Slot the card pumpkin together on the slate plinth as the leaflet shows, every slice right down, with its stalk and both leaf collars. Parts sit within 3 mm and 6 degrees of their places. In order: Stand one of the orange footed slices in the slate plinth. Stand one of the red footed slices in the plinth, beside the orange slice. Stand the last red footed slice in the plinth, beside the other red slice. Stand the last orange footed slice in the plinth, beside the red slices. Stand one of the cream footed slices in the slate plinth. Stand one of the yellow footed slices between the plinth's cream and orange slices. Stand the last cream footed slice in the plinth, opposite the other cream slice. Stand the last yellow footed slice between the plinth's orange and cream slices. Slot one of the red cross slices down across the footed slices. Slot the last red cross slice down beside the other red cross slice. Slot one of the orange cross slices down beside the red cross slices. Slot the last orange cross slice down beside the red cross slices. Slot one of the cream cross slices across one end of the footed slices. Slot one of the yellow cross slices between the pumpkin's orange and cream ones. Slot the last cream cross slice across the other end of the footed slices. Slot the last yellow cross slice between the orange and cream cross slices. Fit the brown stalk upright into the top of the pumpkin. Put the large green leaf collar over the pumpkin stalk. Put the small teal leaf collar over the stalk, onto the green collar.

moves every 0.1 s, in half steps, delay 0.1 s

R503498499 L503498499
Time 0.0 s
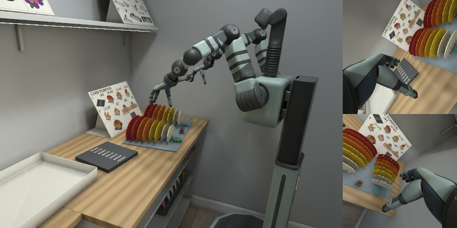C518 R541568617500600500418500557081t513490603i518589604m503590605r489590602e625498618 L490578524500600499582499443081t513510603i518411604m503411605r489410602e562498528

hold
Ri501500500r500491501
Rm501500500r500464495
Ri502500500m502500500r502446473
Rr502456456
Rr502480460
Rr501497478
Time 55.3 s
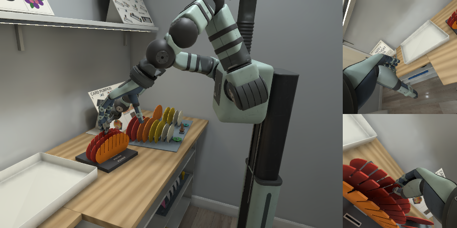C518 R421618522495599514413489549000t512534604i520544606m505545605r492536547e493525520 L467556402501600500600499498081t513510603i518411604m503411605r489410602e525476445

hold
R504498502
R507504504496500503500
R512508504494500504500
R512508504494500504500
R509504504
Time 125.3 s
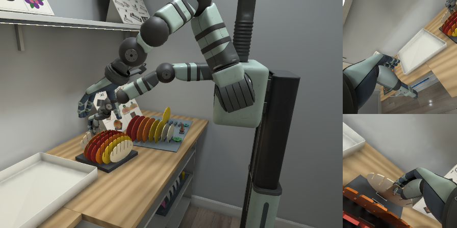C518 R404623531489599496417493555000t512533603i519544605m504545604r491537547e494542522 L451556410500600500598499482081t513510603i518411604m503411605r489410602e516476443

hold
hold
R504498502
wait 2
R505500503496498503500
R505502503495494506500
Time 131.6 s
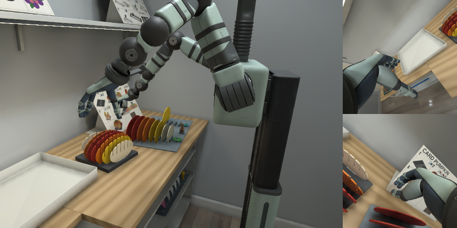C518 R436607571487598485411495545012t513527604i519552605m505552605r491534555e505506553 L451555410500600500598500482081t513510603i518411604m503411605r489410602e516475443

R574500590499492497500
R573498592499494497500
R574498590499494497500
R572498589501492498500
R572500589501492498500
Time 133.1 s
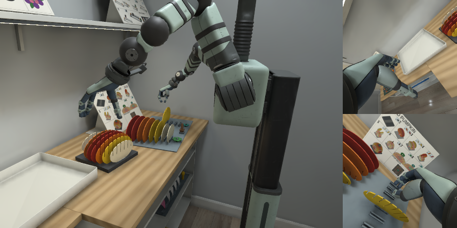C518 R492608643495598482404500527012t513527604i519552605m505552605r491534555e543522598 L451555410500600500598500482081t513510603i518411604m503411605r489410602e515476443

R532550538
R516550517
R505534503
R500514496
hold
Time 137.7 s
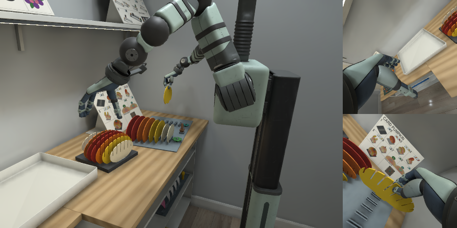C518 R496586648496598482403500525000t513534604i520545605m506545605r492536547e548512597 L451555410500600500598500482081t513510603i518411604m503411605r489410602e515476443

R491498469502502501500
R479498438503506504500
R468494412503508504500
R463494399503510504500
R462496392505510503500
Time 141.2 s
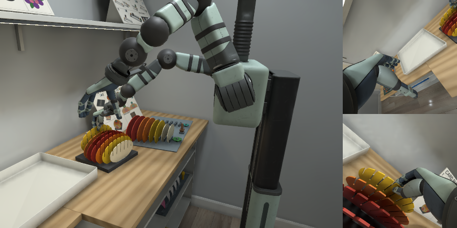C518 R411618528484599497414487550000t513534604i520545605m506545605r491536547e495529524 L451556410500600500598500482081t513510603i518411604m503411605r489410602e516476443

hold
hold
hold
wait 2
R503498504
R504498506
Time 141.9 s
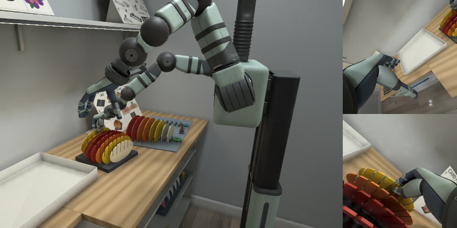C518 R411619528484599497414487550000t513534604i520545605m506545605r491536547e494530524 L451556410500600500598500482081t513510603i518411604m503411605r489410602e516476443

Rt503514494
hold
hold
R502500501
R500504500
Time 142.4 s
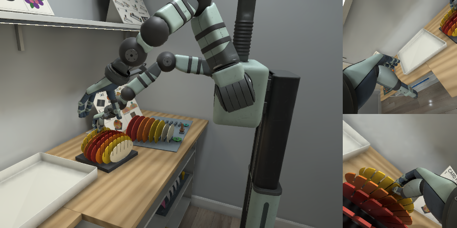C518 R411619529484599497414487550000t514534604i520545605m506545605r491536547e494530524 L451556410500600500598500482081t513510603i518411604m503411605r489410602e516476443

hold
hold
R504500502
hold
R504502502
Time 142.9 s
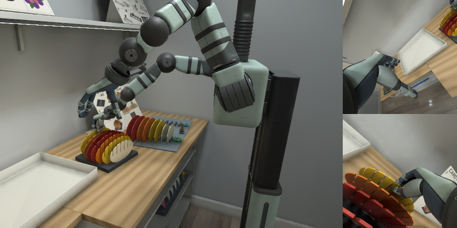C518 R410620529484599497414487550000t514534604i520545605m506545605r491536547e494531524 L451556410500600500598499482081t513510603i518411604m503411605r489410602e516476443

R504504502
hold
hold
R502498501
R501496503
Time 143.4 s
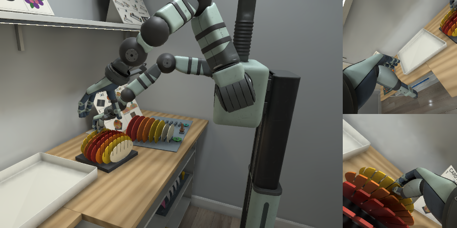C518 R410621529484599497414487550000t514534604i520545605m506545605r491536547e494531524 L451556410500600500598500482081t513510603i518411604m503411605r489410602e516476443

hold
hold
hold
hold
R504500502
R504504502
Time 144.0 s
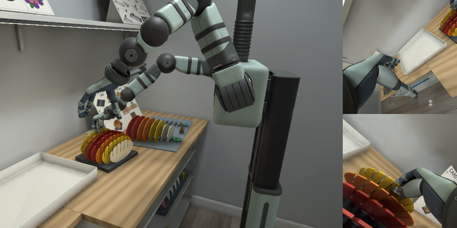C518 R410621529484599497414487550000t514534604i520545605m506545605r491536547e494531525 L451556410500600500598499482081t513510603i518411604m503411605r489410602e516476443

hold
hold
hold
R507502504496500503500
R509508504494500504500t501514495
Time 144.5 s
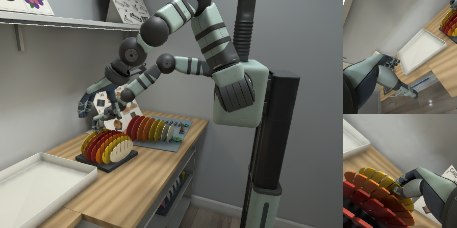C518 R410621529484599497414487550000t514534604i520545605m506545605r491536547e494532525 L451556410500600500598499482081t513510603i518411604m503411605r489410602e516476443

R509508504494500504500
R509506504495500502500
hold
hold
hold
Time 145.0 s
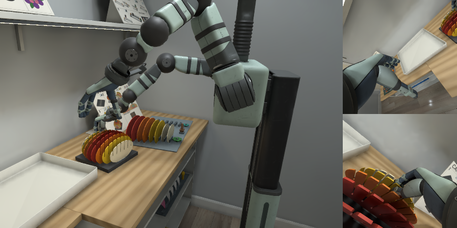C518 R412623530482598493414488550000t513534604i520545605m506545605r491536547e494531527 L451556410500600500598500482081t513510603i518411604m503411605r489410602e516476443

Rt501508498i499496499m499496498
Rt501500500i500500501m500499500
R502496501t500499500i500501500m500501500
Ri500501499
Rt500500499i500503500m500501500
Rt500499500i500502499m500501500
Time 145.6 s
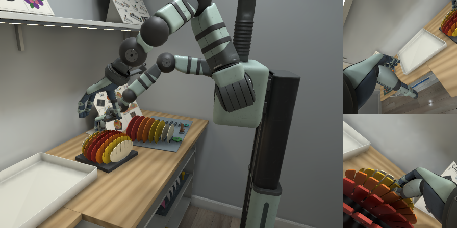C518 R411623530482598493414488550002t513532605i520546606m506546606r491536547e494531527 L451556410500600500598499482081t513510603i518411604m503411605r489410602e516476443

Rt500495499i500506499m500505499
Ri500504499m500505499r500499504
R504490500t499496500r501498505
R504476500t499496500r501498506
R504456500t499496501r500499505
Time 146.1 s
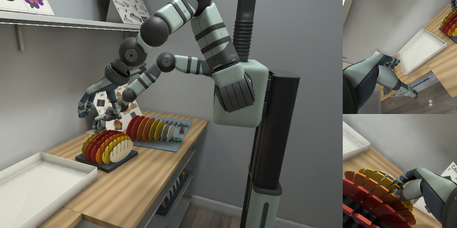C518 R411621530482598493414488550011t513528604i520552605m506552605r492534551e494529527 L451556410501600500598499482081t513510603i518411604m503411605r489410602e516476443

R504438502
R504436502t500500501r500500502
R504448502t500501500m499500500
R502466501r500500501
R501484503
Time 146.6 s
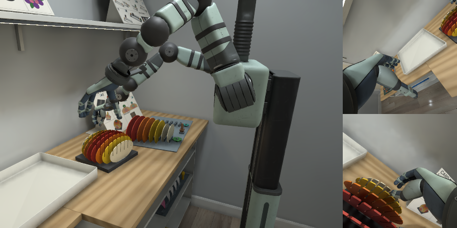C518 R412608529482598493414488550013t512526605i520552605m505552605r492534555e497519527 L451556410500600500598500482081t513510603i518411604m503411605r489410602e516476443

hold
hold
hold
Ri500501500
Rt500493501i500510502m500494495
Rt500480502i498523502m499485482
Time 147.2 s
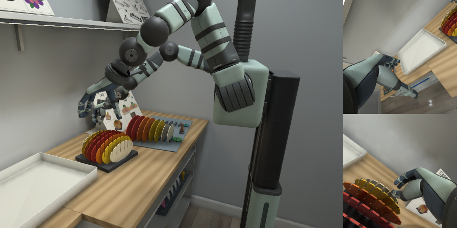C518 R411607530482598493414488550013t512527604i520552605m505552605r491534555e497518527 L451556410500600500598499482081t513510603i518411604m503411605r489410602e516476443

Rt500470501i495530500m500485468
Rt500471498i495527497m500492469
Rt500480497i495516496m501499477
hold
Ri498502499m500500494
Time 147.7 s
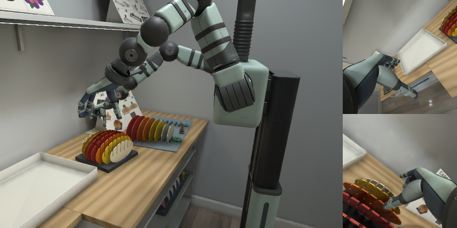C518 R411607530482598493414488550058t512491604i514586605m505537565r491534555e497518527 L451556410500600500598500482081t513510603i518411604m503411605r489410602e516476443

hold
Rm500500499 B500502500
B501509498
B502520496
B502531493
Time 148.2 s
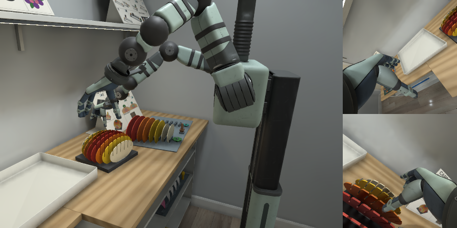C518 R411607529482598493415488551059t512490603i513587605m505536563r491534555e496519526 L451555409500600499598500481081t513510603i518411604m503411605r489410602e515476441

B503541492
B504549490
B505554489
B505557488
B505558488
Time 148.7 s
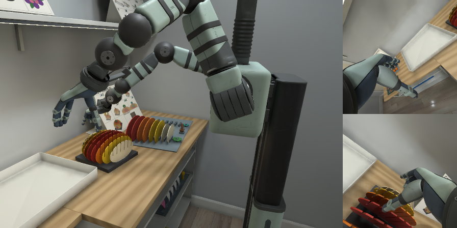C518 R406607508482598494417488554059t512490603i513587605m505536563r491534555e491519502 L440556386500600500597500478081t513510603i518411604m503411605r489410602e506476417

B505557488
B504554489
B504548490
B503540492
R504498504 B503531494
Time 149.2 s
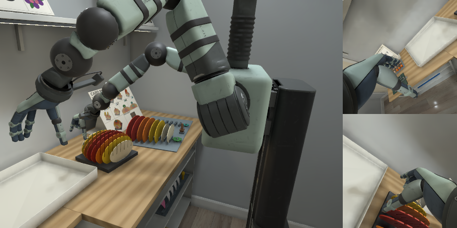C518 R400607489481598495419488557059t512490603i513587605m505536563r491534555e486519483 L430556366500600500597500474081t513510603i518411604m503411605r489410602e498476397

B501520496
B501509498
hold
hold
hold
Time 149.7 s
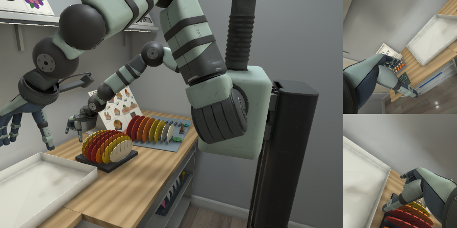C518 R399607485481598494419488558059t512490603i513587605m505536563r491534555e483518475 L428555362500600499596500473081t513510603i518411604m503411605r489410602e495476389

hold
hold
hold
hold
hold
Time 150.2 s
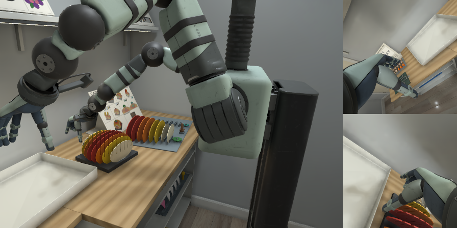C518 R399607484481598495419488558059t512490603i513587605m505536563r491534555e483518475 L427556361500600500596499473081t513510603i518411604m503411605r489410602e495476389

hold
L504502502
R503496499e500508500 L503508499e496512500
Re503510499 L503518499e496522500
Re504512500 L502524501e498528499
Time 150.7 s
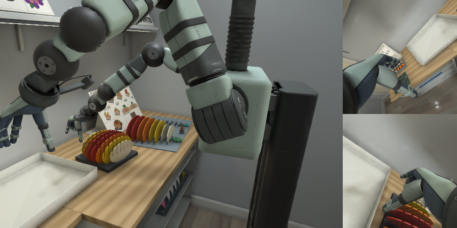C518 R399607484481598495419488558059t512490603i513587605m505536563r491534555e483519475 L427557362500600500596500473081t513510603i518411604m503411605r489410602e494476389

Re506514501 L504528502e497532501
Re508516502 L504532502e497538501
Re509518500 L504536502e497542501
Re510518498 L502538501e497542501
Re510518498 L502538501e496542500
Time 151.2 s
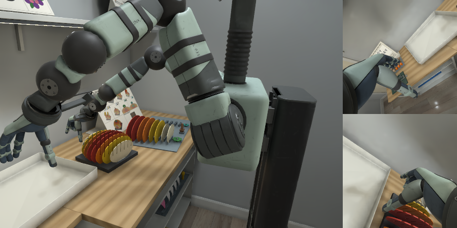C518 R399607484481598495419488558059t512490603i513587605m505536563r491534555e486522475 L427567362500600500596499473081t513510603i518411604m503411605r489410602e495487389

Re509520500 L503536499e496540500
Re509520500 L504534500e497538501
Re507518499 L504530502e497534501
R504500502e504516500 L504524502e497528501
Re502514501 L502516501e496520500
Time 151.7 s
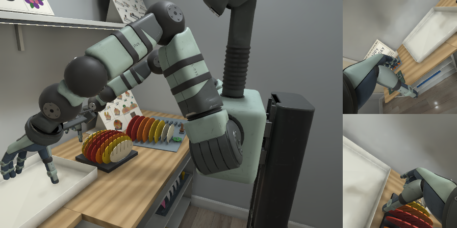C518 R399607484481598495419488558059t512490603i513587605m505536563r491534555e489525475 L427576362500600500596499473081t513510603i518411604m503411605r489410602e495496389

L502508501e496512500
hold
hold
R514500525501498498500t500501500i499498500
R526500551504496496500t500504501i499495501
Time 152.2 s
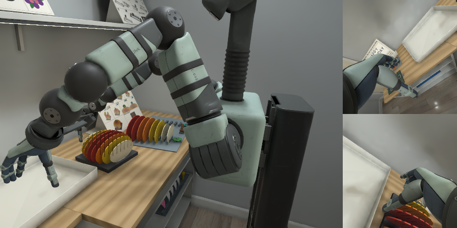C518 R400607486482598495419488557058t512490603i513586605m505536563r491534555e490525476 L427577362500600500596500473081t513510603i518411604m503411605r489410602e495497389

R535498578508494493500t500507501i499492500
R542500590509492491500t500510501i500492500
R547500599509490491500t500511500i500494499
R549498600509490491500t500511500i500493499
R549498600509492491500t500511500i500492500
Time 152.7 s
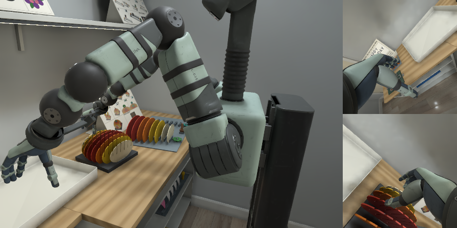C518 R410607510490599502414490550038t513504604i512573606m505536563r491534555e495520488 L427577362500600500596499473081t513510603i518411604m503411605r489410602e495497389

R547498599509492491500t500511500i500490500
R547500599510492489500t500510500i500489500
R549498600512490490500t500509500i500489500
R549498600511490492500t500509500i500489500
R549500600511492492500t500509500i500494500
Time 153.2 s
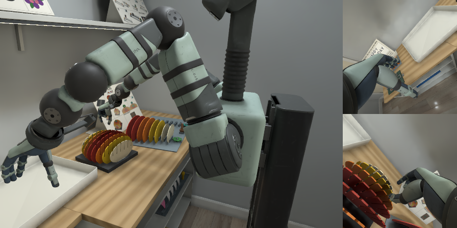C518 R422607537498599510410494542016t513518605i512558606m505536563r491534555e501519500 L427577362500600500596500473081t513510603i518411604m503411605r489410602e495497389

R547500599511492492500i500496500
R547498599511492492500t501507498i502490497m500500499r500500499
R548498597511492492500t500500499i500497500m500501500r501500500
R548498597511492492500t500502500i500499500m500501500r500500501
R548500597511490492500t500504499i500497499m500500499r500501500
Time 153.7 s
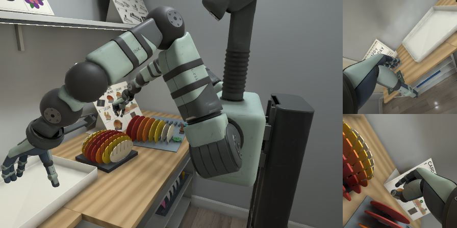C518 R435607563504598520406497535006t513525604i513551605m505537562r492534555e506522512 L427577362500600500596500473081t513510603i518411604m503411605r489410602e495497389

R549500600513490493500t501515495i502485494m500500497r500500498
R549500600512492495500t500500501i500502501m500499500r500500499
R547502595512492495500t500499501i500502501
R540518580510494494500t500499501i500502501m500500498r500500498
R533536563509494496500t499497501i499504501m500500501r500500501
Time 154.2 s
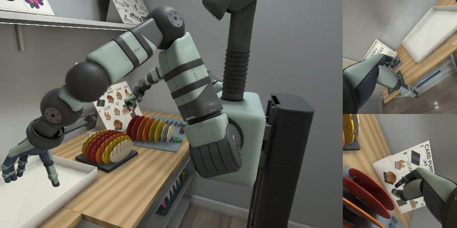C518 R447609589509595530404500527000t513530604i514547604m505536561r492534554e510531523 L428577362500600500596500473081t513510603i518411604m503411605r489410602e495497389

R520544537t500497501 L502500496
R509540513m500500502
R500522500
R502506496
hold
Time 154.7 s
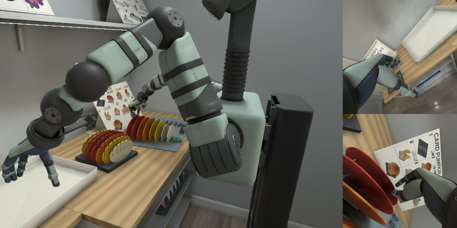C518 R449618595509594532403500525004t513527605i513551605m505537562r492534555e510538527 L428577362500600499596499473081t513510603i518411604m503411605r489410602e495497389

hold
hold
hold
R500498496
R499498493
hold
